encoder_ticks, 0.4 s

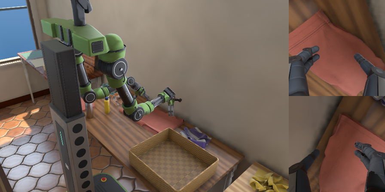R joints -5 17 80 26 -52 136, 670 -136 894, 21 1 -98, -77 -61 -17, 89, tips 0 -54 146, 12 53 147, -12 53 147. L joints -9 2 99 23 -59 142, 563 112 893, 16 -1 -99, 75 -65 13, 89, tips 0 54 145, 12 -52 147, -12 -52 146. Torso joints 708. Base. Camera -561 -1217 1920, 57 66 -48, 76 -65 1
1994,2237,2954,2342,1456,3601,89,0,-54,146,12,53,147,-12,53,147,1948,2075,3171,2306,1381,3661,89,0,54,145,12,-52,147,-12,-52,146,708,0,0,2048

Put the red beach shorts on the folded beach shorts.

1967,2281,2910,2416,1337,3445,89,0,-54,146,12,53,147,-12,53,147,1874,2075,3190,2368,1254,3567,89,0,54,145,12,-53,147,-12,-53,146,708,0,0,2048
